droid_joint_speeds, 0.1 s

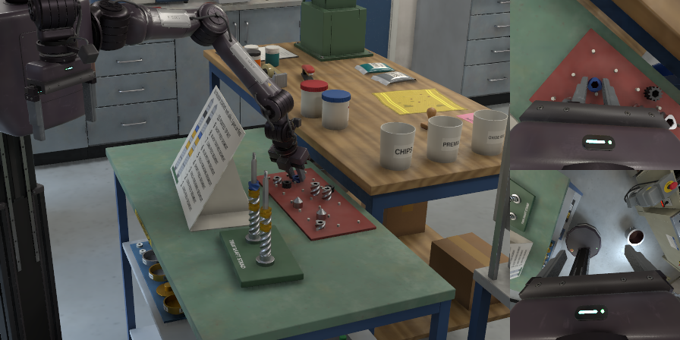R joints -20 142 48 117 -77 49 154, 396 -199 468, 0 0 -100, 0 -100 0, 110. L joints 71 76 -122 70 -42 -19 2, 339 691 27, -1 50 -87, 100 2 0, 26. Torso joints 829. Base. Camera 1398 -1026 924, -53 75 -40, 82 58 0

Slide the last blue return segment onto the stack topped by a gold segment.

[0.00, -0.01, 0.00, 0.01, 0.00, 0.00, 0.00, 0.00, 0.16, 0.19, 0.06, 0.19, -0.15, -0.10, -0.10, 0.82, 0.001, 0.000, 0.000, 0.00]
